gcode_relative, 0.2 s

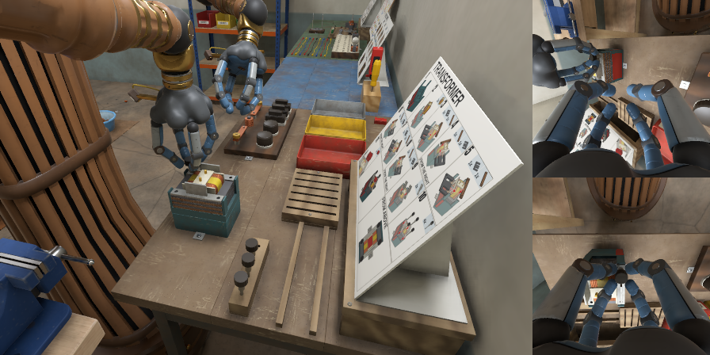R 409 -31 148, -4 3 -100, 64 76 0, 28, tips 0 -24 179, 24 -1 179, 0 24 178, -24 -1 179. L 442 173 205, 6 -70 -71, -75 44 -50, 35, tips 0 28 179, 27 0 179, 0 -28 179, -28 0 178. Base. Camera 788 -573 542, -27 77 -58, 95 32 0

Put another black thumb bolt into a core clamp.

T1 G91 G1 X-0.3 Y-0.1 Z16.4 A0.0 B0.0 C0.0 S29.5
T2 G91 G1 X0.0 Y0.0 Z0.0 A0.0 B0.0 C0.0 S36.0
